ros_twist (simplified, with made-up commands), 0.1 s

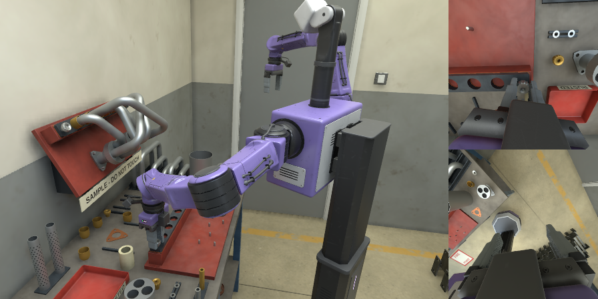R 468 -379 1267, 0 0 -100, 0 -100 0, 94. L 328 473 894, 0 0 -100, -31 95 0, 27. Base. Camera -348 932 1523, 61 -71 -36, -75 -66 2

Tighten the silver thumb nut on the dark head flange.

right_twist: {linear: {x: 0.000, y: 0.000, z: 0.000}, angular: {x: 0.00, y: 0.00, z: 0.00}}
right_gripper: {position: 0.094}
left_twist: {linear: {x: -0.004, y: 0.002, z: -0.003}, angular: {x: 0.00, y: 0.00, z: -1.63}}
left_gripper: {position: 0.014}
cmd_vel: {linear: {x: 0.000, y: 0.000}, angular: {z: 0.00}}
